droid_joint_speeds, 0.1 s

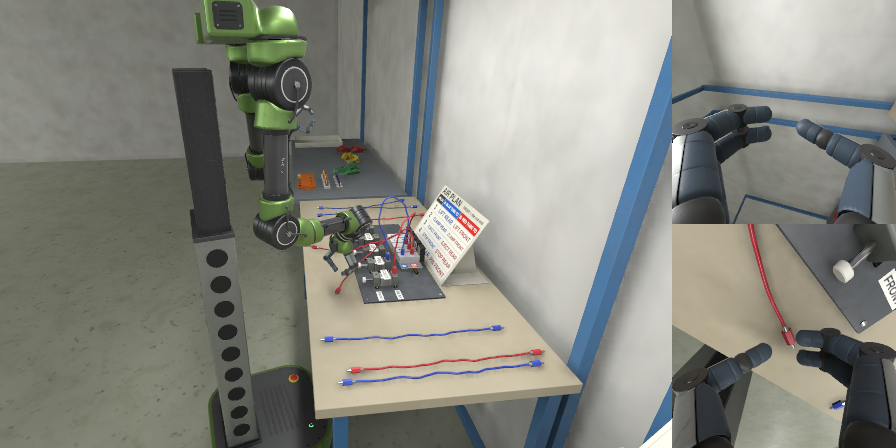R joints -23 -12 96 36 -96 79, 306 -62 68, -4 -7 -100, 58 -81 3, 23, tips 0 -21 129, 12 20 131, -12 20 131. L joints 74 13 115 63 -100 -57, 429 582 541, 96 -17 21, 22 3 -97, 24, tips 0 21 129, 12 -20 130, -12 -20 130. Torso joints 840. Base. Camera -149 -1193 804, 33 85 -40, 93 -36 0

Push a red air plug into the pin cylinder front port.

[-0.05, 0.08, -0.42, -0.05, 0.40, 0.11, 0.80, 0.000, 0.000, 0.000, 0.000, 0.000, 0.000, 0.000, 0.010, 0.002, 0.00, 0.00, 0.00, 0.00, 0.00, 0.00, 0.81, 0.000, 0.000, 0.000, 0.000, 0.000, 0.000, 0.000, 0.000, 0.000, -0.001, 0.000, 0.000, 0.00]
